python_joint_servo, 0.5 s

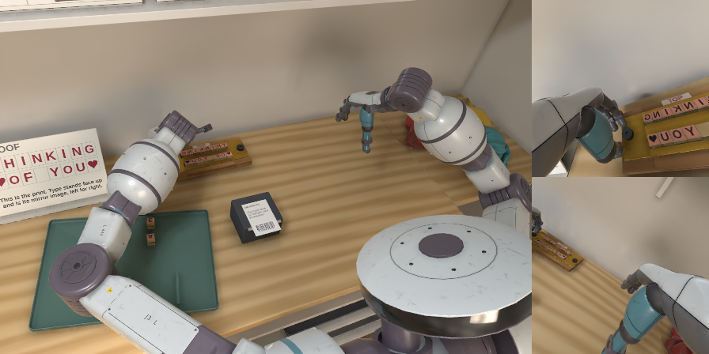R joints 107 55 -40 117 -116 101 -135, 720 -281 246, 0 0 -100, 100 0 0, 119, tips 21 -14 152, 30 130 154, 6 130 155. L joints 116 39 -76 84 49 -77 62, 952 226 47, 1 0 -100, -96 -29 -1, 27, tips 10 -35 152, 33 -82 154, 9 -83 155. Torso joints 278. Base. Camera -13 418 1018, 60 -35 -72, -39 -91 12
right.servo_j([1.865, 0.964, -0.704, 2.037, -2.029, 1.767, -2.349])
right.gripper.move(0.119)
right.move_thumb(0.021, -0.014, 0.152)
right.move_index(0.030, 0.130, 0.154)
right.move_middle(0.006, 0.130, 0.155)
left.servo_j([2.028, 0.684, -1.332, 1.463, 0.849, -1.348, 1.085])
left.gripper.move(0.027)
left.move_thumb(0.010, -0.035, 0.152)
left.move_index(0.033, -0.082, 0.154)
left.move_middle(0.009, -0.083, 0.155)
torso.move(0.278)
base.move(0.000, 0.000, 0.000)

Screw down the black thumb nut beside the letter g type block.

right.servo_j([1.868, 0.964, -0.703, 2.038, -2.028, 1.769, -2.348])
left.servo_j([2.049, 0.444, -1.324, 1.224, 0.722, -1.889, 1.799])
left.move_thumb(0.022, -0.036, 0.153)
left.move_index(0.033, -0.081, 0.154)
left.move_middle(0.009, -0.081, 0.155)
torso.move(0.276)
base.move(0.000, 0.000, -0.002)
